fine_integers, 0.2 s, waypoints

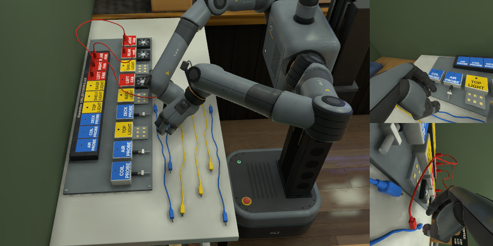R 526 -58 47, -32 -73 -60, 84 -51 17, 19, tips 17 29 123, 25 64 125, 6 65 124, -13 40 67. L 513 262 154, 23 -26 -94, -72 -69 2, 19, tips 17 -29 123, 25 -65 124, 6 -65 125, -13 -40 66. Base. Camera 506 1068 1040, -4 -67 -74, -100 6 0
52634,-5769,4716,21332,10786,-9271,1864,1698,2923,12331,2507,6421,12484,560,6452,12444,-1309,4005,6681,51290,26159,15403,27160,-11497,4819,1910,1696,-2911,12327,2512,-6463,12448,560,-6480,12479,-1311,-4018,6638,0,0,0

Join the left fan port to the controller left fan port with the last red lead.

52623,-5768,4750,21338,10791,-9262,1864,1674,2853,12380,2515,6415,12486,560,6509,12450,-1333,4085,6640,51255,26211,15376,27185,-11468,4863,1880,1655,-2850,12349,2530,-6452,12432,560,-6553,12412,-1315,-4017,6648,1,0,-3
